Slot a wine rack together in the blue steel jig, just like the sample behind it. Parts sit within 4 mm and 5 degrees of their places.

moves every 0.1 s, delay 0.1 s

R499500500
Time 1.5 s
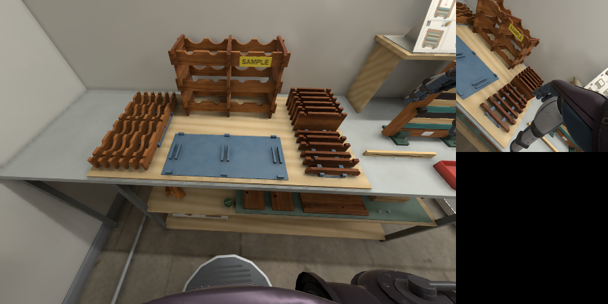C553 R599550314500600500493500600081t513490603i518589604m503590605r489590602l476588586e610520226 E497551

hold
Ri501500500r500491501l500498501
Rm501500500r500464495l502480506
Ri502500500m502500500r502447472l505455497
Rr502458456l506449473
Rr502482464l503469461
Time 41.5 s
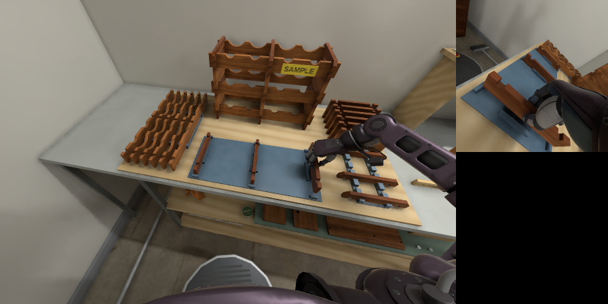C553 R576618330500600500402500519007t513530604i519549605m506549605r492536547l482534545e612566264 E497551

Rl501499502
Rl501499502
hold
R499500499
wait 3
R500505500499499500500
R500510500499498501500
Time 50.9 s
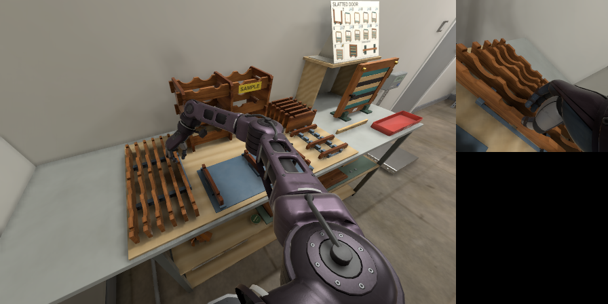C544 R452613362500600499411500454016t512525604i520553605m505553605r492534555l482533550e524565335 E458542

R498505499
R500503499
R500501498
hold
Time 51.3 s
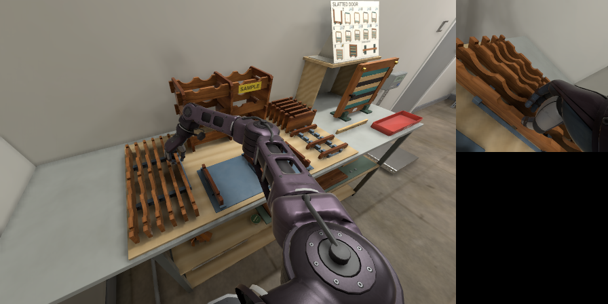C544 R451615362500600500411500455016t512525604i520553605m505553605r492534555l482533550e522567335 E458542

hold
hold
R501506499
R501513499501501500500
R500516499
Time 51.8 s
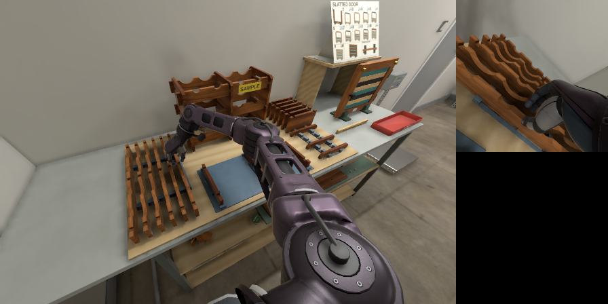C544 R451617362500600500411500455016t512525604i520553605m505553605r492534555l482533550e522568334 E458542

R500515499
R500514498
R500512498
R500508499
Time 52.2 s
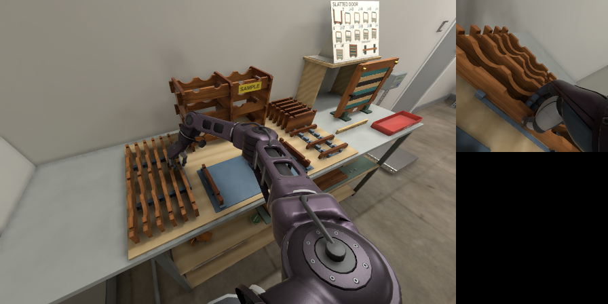C544 R451623362500600501411500455015t512525604i520553605m505553605r492534555l482533550e522571334 E458542

hold
hold
Rm501501500
hold
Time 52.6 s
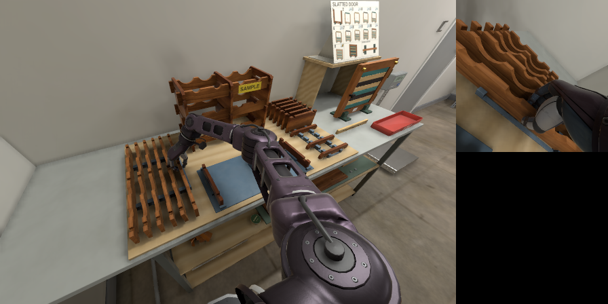C544 R451625362500600501411500455015t512525604i520553605m505553605r492534555l482533550e521572334 E458542

Rt500505500i500496500m500495500
hold
Rt500505500i500496500m500494500
Rt500501500i500499500m500499499
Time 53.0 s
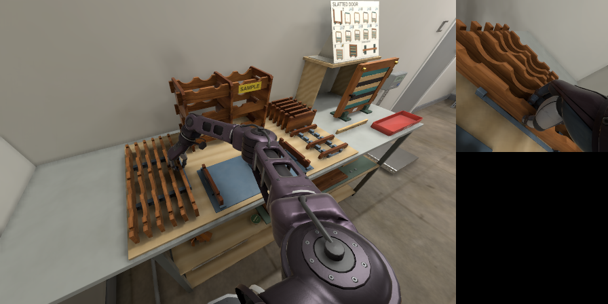C544 R451624362500600501411500455010t512528605i520550605m505550606r492534555l482533550e521572334 E458542

Rt501510497i499497499m500495498l500500499
Rt502519493i498493497m499492495r500500498l500500498
Rt503524490i498489496m499488494l501500498
Rr500500497l501500498
Ri498489496m499488494l501500498
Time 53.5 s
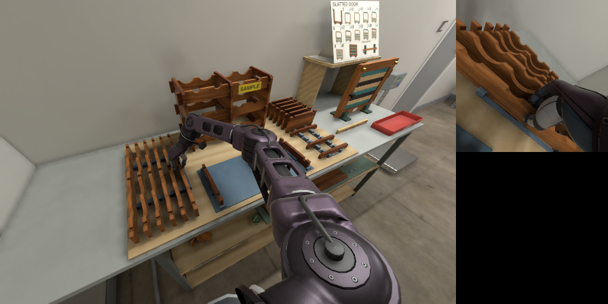C544 R451625362500600501411500455007t512530604i520549605m505549605r492534553l482533549e521572333 E458542

Rr500500498l500500498
Rr500500498l500500498
hold
Rt503523490r500500498l500500498
R500497498
R500490498
R500480499r499501498l500501499
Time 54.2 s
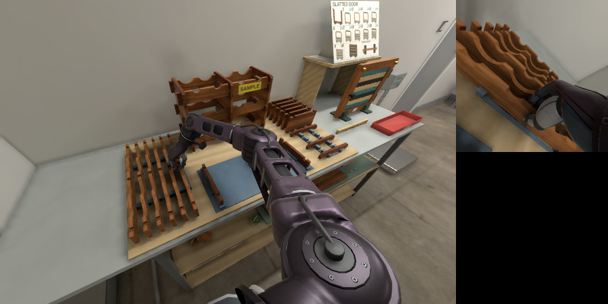C544 R451624362500600501411500455007t512530604i519549605m504549605r492533549l482533545e521572334 E458542

R500468499
R500458496e506480504
R499453485e513476504
R499454472e521478502
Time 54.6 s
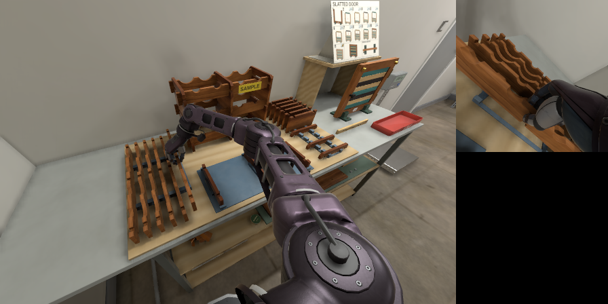C544 R451613362500600501411500455007t512530604i519549605m504549605r491534548l482534544e523567335 E458542

R503461459500502500500r500501499l500501499e529481501
R507468452500505500500e533487499
R513474449500511500500e537489497
R518477452500516500500e539487495
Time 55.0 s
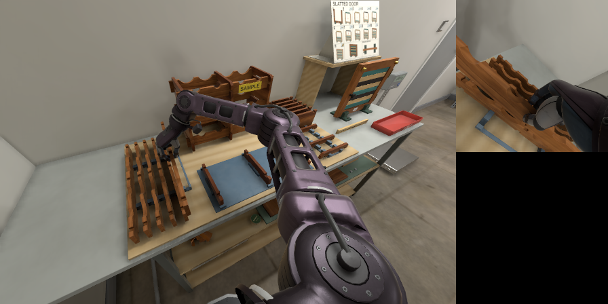C544 R452597348500600501409501458007t512530604i519549605m504549605r491535547l482535543e534558335 E458542

R524481458499519500500
R527484466499519500500
R532487474500520500500
R535488480500520500500
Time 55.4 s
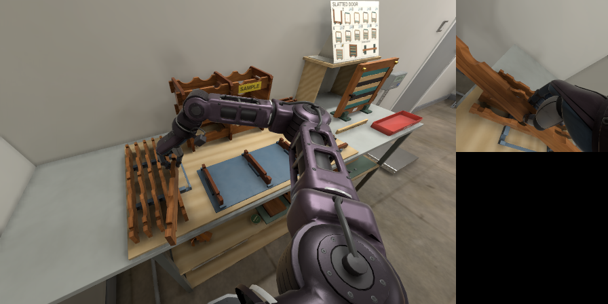C544 R461589332500600502402501481007t512530604i519549605m504549605r491535547l482535543e549554333 E458542

R538489487500520499500
R540491492501520499500
R541493498501520499500
R541494502501520499500
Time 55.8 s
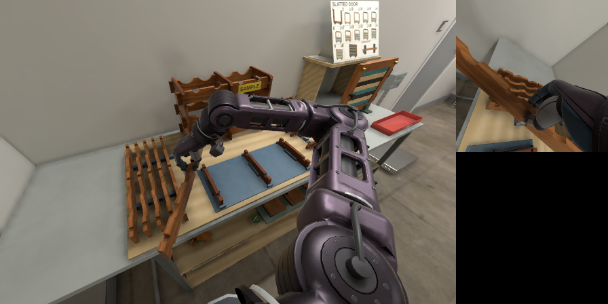C544 R476585326501600503400501510007t512530604i519549605m504549605r491535547l482535543e565552326 E458542

R541496506500520499500t502522490m500489495r500501500
R540497509500520499500
R539498512501520499500
R538500514501520499500
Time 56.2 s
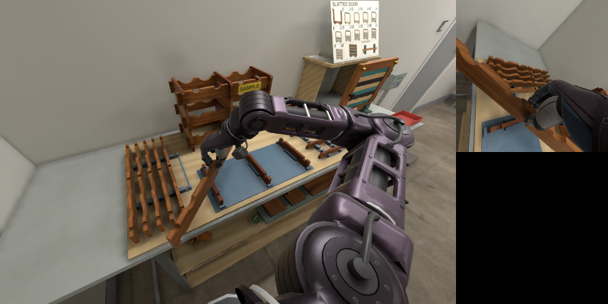C544 R493584329502600503407501538007t512530604i519549605m504549606r492536547l482535543e580553316 E458542

R538502516501520499500
R537503517501520499500m500487494e521505474
R536504518501520499500e518505476
R535506519501520499500e516504477
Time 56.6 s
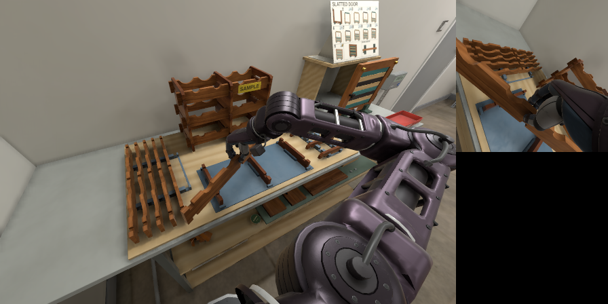C544 R509584335504600503422501562007t511530604i519549605m504550606r492536547l482535543e590554304 E458542

R534509520501520499500e513502479
R534512521501519499500
R532517521501517499500
R529521520501513499500
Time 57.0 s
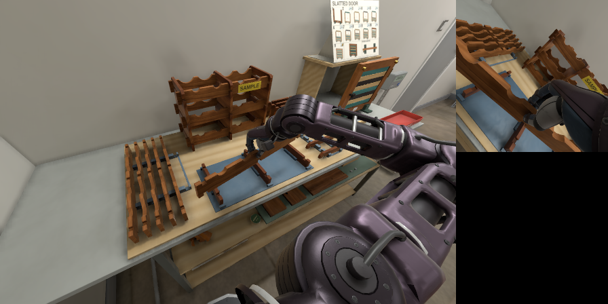C544 R524588344505600503442501582007t511530604i519549605m505549606r492536547l482535543e595555296 E458542

R522524516501509499500
R514523511501505500500
R506519505500502500500
R502513502
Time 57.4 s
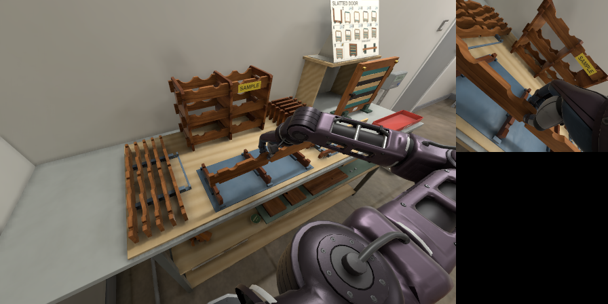C544 R534597351506600502454501589007t511530604i519549605m505549606r492536547l482535543e598554291 E458542

R500507500
R499503500
hold
hold
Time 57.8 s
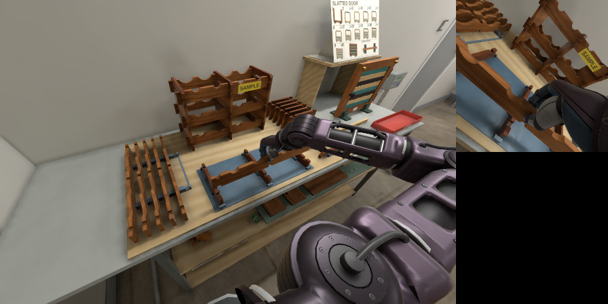C544 R535601352506600502455501589007t511530604i519549605m505549606r492536547l482535543e598554291 E458542

hold
hold
hold
R498499500
hold
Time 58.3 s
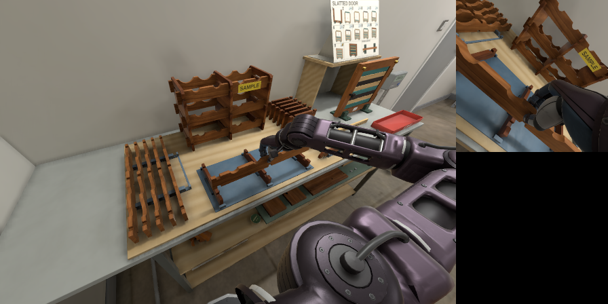C544 R534601352506600502455501589007t511530604i519549605m505549606r492536547l482535543e598554291 E458542

hold
hold
Rt503521491m500487493l501499503
hold
hold
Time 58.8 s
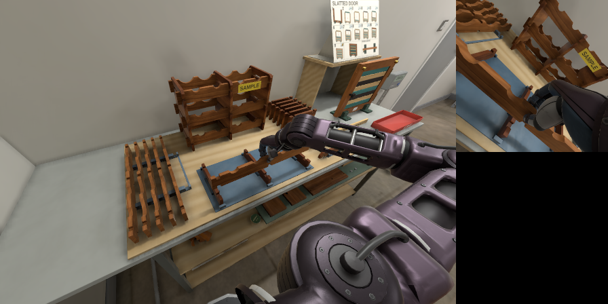C544 R534601352506600502455501589007t511530604i519549605m505549606r492536547l482535543e598554291 E458542

Rl501499502
hold
Rl501498501
hold
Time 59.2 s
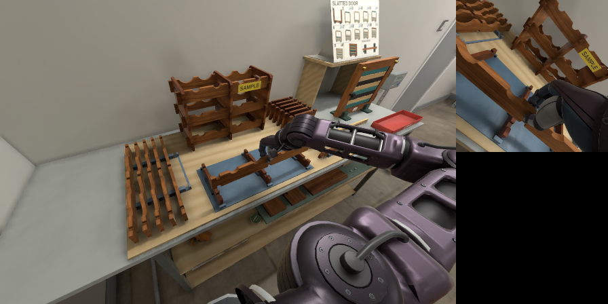C544 R534601352506600502455501589007t512530604i519549605m506549606r492536547l483533546e598554291 E458542

hold
hold
R499509499502501500500
R499519499503502500500
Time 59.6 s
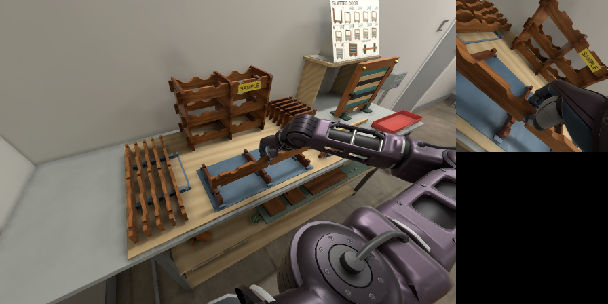C544 R534601352506600502455501589007t512530604i519549605m506549606r492536547l483532547e598554291 E458542

R500525498503502500500
R500523498503502500500
R500516498
R499508499
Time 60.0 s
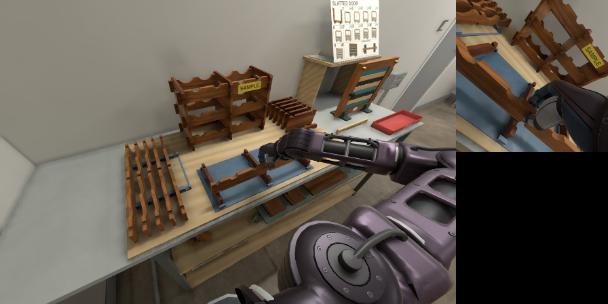C544 R535610352506600506457497590007t512530604i519549605m506549606r492536547l483532547e598554291 E458542

R499503500501500500500
hold
Re502507496
R499499499500500500500
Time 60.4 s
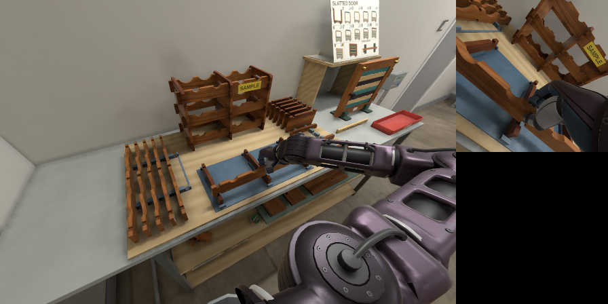C544 R535613352505600507457496590007t512530604i519549605m506549606r492536547l483532547e598555291 E458542

R499499499
hold
hold
hold
hold
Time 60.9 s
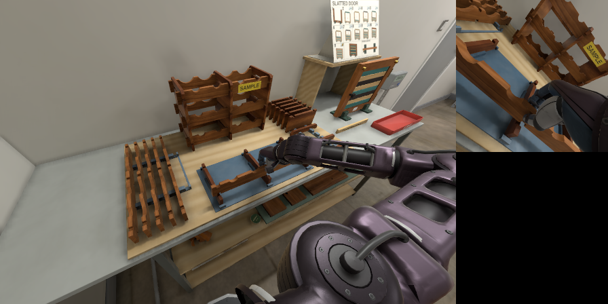C544 R535612351505600507457496590007t512530604i519549605m506549606r492536547l483532547e598556291 E458542

hold
R499502499e500503498
R499506499500499500500e500505499
R500507500e500502500
R499507500
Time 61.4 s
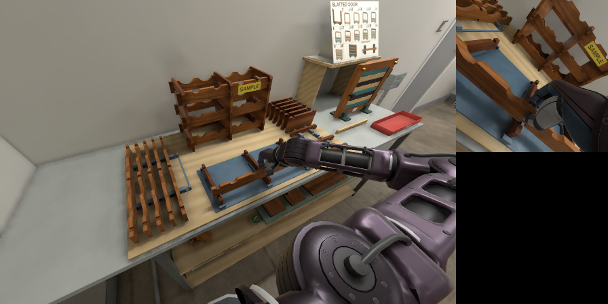C544 R535615351505600507457496590007t512530604i519549605m506549606r492536547l483532547e598558291 E458542

R499507499
R499507499
R499507500
R499506500
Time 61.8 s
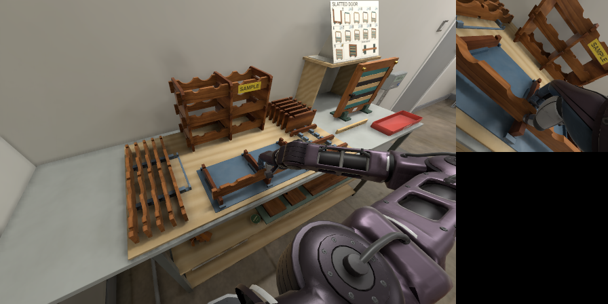C544 R535618351505600507457496590007t512530604i519549605m506549606r492536547l483532547e598557291 E458542

R498504500
hold
R499500499
hold
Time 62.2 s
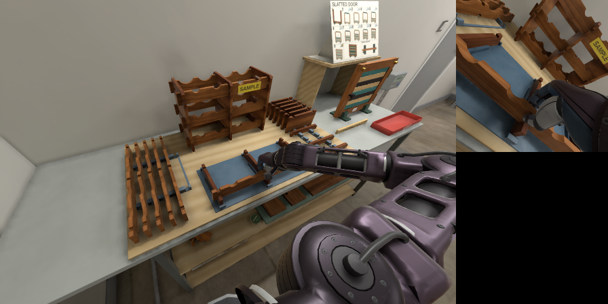C544 R535619352505600507457496590007t512530604i519549605m506549606r492536547l483532547e597558292 E458542

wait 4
Rt497490500i500505500m501505500l500499502
Rt498491499
Rt498491499i499505500m501505499l501499502
R499500500i500505500m500505500l501499502
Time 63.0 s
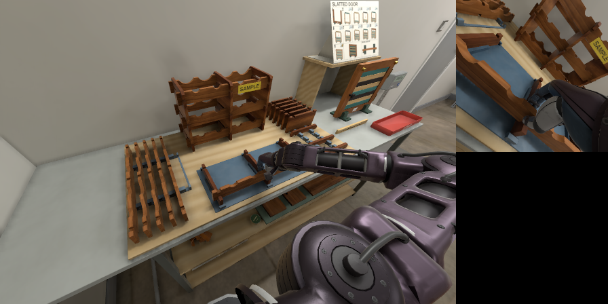C544 R535620351505600507457496590015t510525604i519552605m507552605r492536547l483531548e597558292 E458542

Rt500500501i499503500m498502500l501499502
Rt500502501i499501500l501499502
Rt500503501m498500500l501499501
Rm498500500
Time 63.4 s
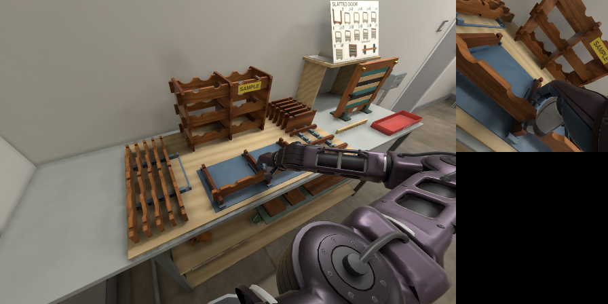C544 R535620352505600507457496590022t510521604i518556605m505556605r492536547l483529550e597558292 E458542

hold
hold
R499492499t503502500i502498500m502498500r500498509l499504499
R498483499t503506499i502499500m502497499r500498508
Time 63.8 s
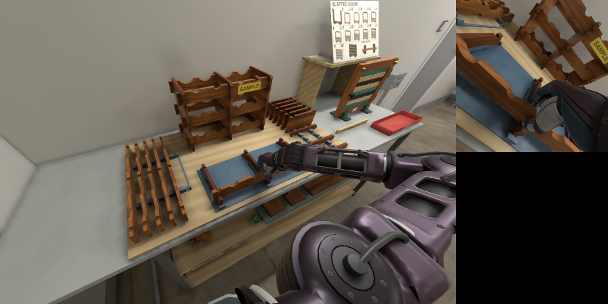C544 R535620352505600507457496590020t510523604i518556605m503556605r492536547l484529551e597558292 E458542

R493471500500499500500t502501500i501498500m501498500
R486463501499496500500t501506499m500497499
R474460502499490500500t500498500i500501500m500501500r500500501
R465463503499485500500i500500501m500501500e489501521
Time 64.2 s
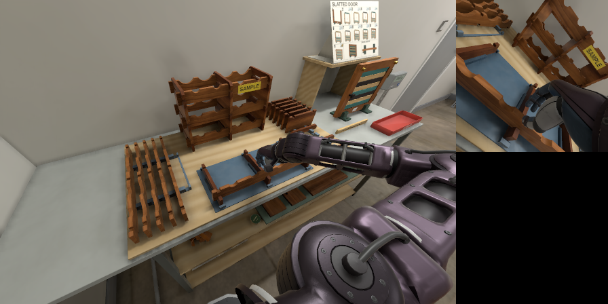C544 R532609352505600507455496589014t512527604i520554605m505553605r492534555l482533550e597556292 E458542

R462471503499482500500t500497501m500501501
R464479503499480500500i500499500
R464486502499480500500
R463489503499479500500
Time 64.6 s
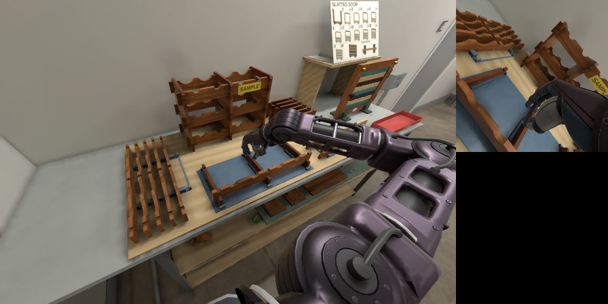C544 R518597353503600506435497576016t512525605i520554606m505554605r492534555l482533550e592556301 E458542

R462493503499480500500
R461496503499480500500
R462499502499480500500
R462501502499479500500
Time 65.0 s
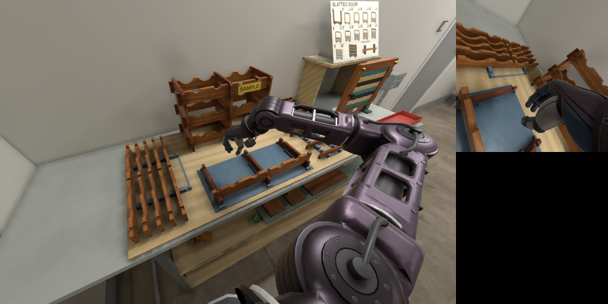C544 R503594354502600506416499554016t512525605i520553605m505553605r492534555l482533550e583555312 E458542

R462503502499480500500
R462504503499480500500
R463506503499480500500
R463508502499480500500
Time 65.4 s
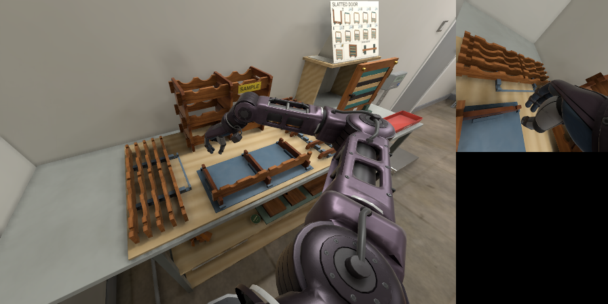C544 R488595355501600504404500528016t512525605i520553605m505553605r492534555l482533550e571554322 E458542

R463509502499480500500
R463510502499480500500
R464512502500479500500
R465513502500480500500
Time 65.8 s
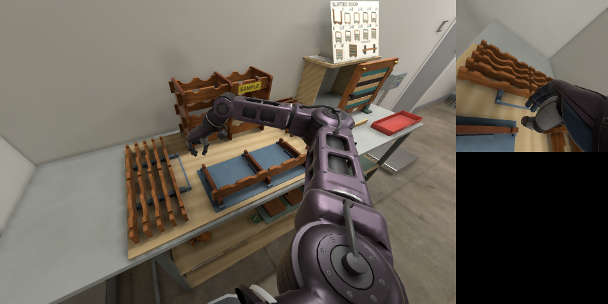C544 R473599356500600502400500499016t512525605i520553605m505553605r492534555l482533550e556556330 E458542

R465514501499480500500
R465515501499481500500e455506509
R464516502500482500500
R464517503500485500500
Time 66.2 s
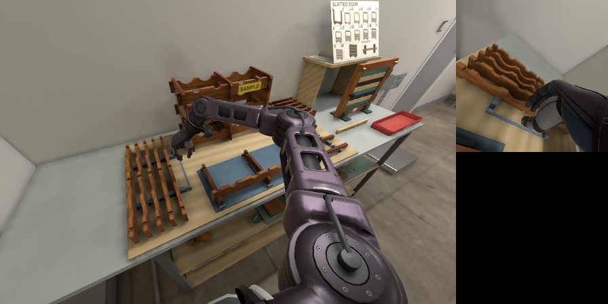C544 R459605357500600500404500471016t512525605i520553605m505553605r492534555l482533550e538559335 E458542

R468518501500489500500
R473517500500494500500
R482513500501497500500
R489509500
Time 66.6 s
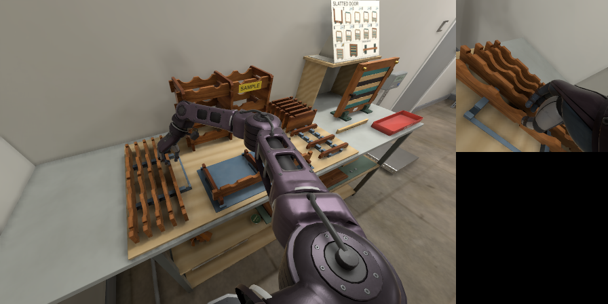C544 R446611358500600500410500456016t512525605i520553605m505553605r492534555l482533550e521562335 E458542

R494505500
hold
hold
hold
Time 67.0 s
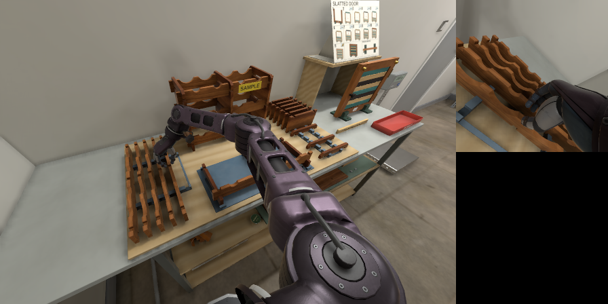C544 R442614358500600500411500455016t512525605i520553605m505553605r492534555l482533550e516564334 E458542

hold
hold
hold
R501499498
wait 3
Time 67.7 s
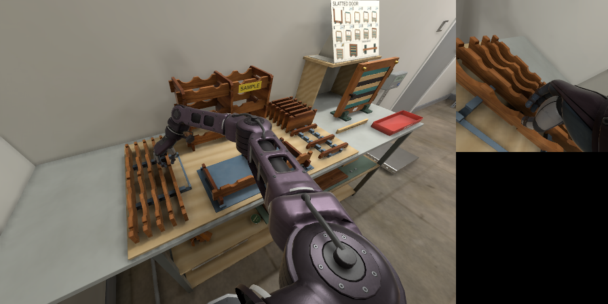C544 R443614358500600500411500455016t512525605i520553605m505553605r492534555l482533550e517564334 E458542

R501507499500500501500
R502513499
R502516499
R500515499500500500500
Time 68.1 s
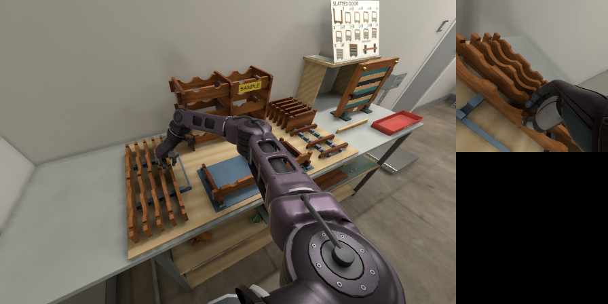C544 R443618358500600500411500455016t512525605i520553605m505553605r492534555l482533550e517566334 E458542

R499514499
R500512499
R500507499
R500503498
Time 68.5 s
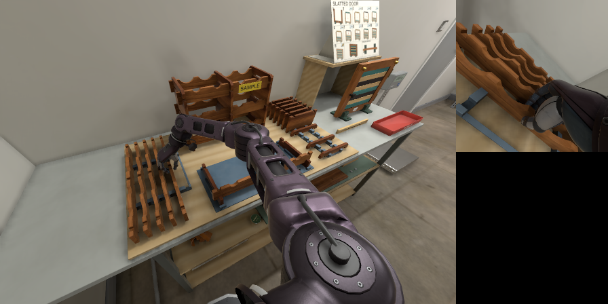C544 R443623358500600500411500455016t512525605i520553605m505553605r492534555l482533550e516569334 E458542

hold
hold
hold
Rt500506500i500495500m500495500
hold
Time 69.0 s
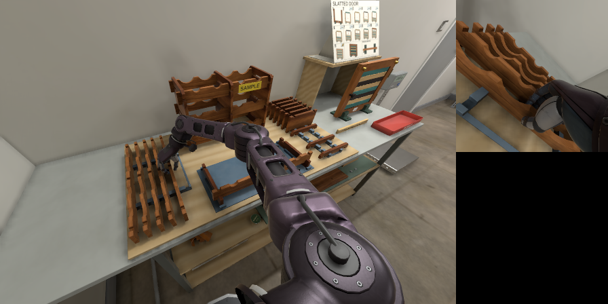C544 R443624358500600500411500455016t512525605i520553605m505553605r492534555l482533550e516569333 E458542

Rt500506500i500495500m500494500
Rt500505498i500498499m500497498
Rt501514495i499494498m500494497r500500498l500500499
Rt503522490i498490496m499490494l500500498
